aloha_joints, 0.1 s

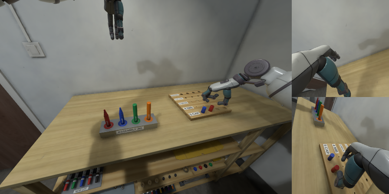R joints -7 74 59 104 103 -77 -34, 542 -629 914, -1 0 -100, 81 58 0, 25, tips 24 27 133, 25 89 135, 9 54 92. L joints 148 6 -71 69 70 -100 58, 819 -144 1276, 0 0 -100, -100 0 0, 119, tips 22 14 152, 30 -130 154, 6 -130 154. Torso joints 290. Base. Camera 257 -37 1263, 78 -35 -52, -41 -91 0
[2.579, 0.110, -1.235, 1.201, 1.214, -1.752, 1.015, 1.00, 0.022, 0.014, 0.152, 0.030, -0.130, 0.154, 0.006, -0.130, 0.154, -0.125, 1.285, 1.037, 1.821, 1.794, -1.349, -0.598, 0.21, 0.024, 0.027, 0.133, 0.025, 0.089, 0.135, 0.009, 0.054, 0.092, 0.290, 0.000, 0.000, 0.000]

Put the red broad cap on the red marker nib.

[2.579, 0.110, -1.235, 1.201, 1.214, -1.752, 1.015, 1.00, 0.022, 0.014, 0.152, 0.030, -0.130, 0.154, 0.006, -0.130, 0.154, -0.128, 1.272, 1.030, 1.834, 1.786, -1.341, -0.598, 0.15, 0.024, 0.031, 0.133, 0.025, 0.084, 0.135, 0.009, 0.055, 0.092, 0.290, 0.000, 0.000, 0.000]
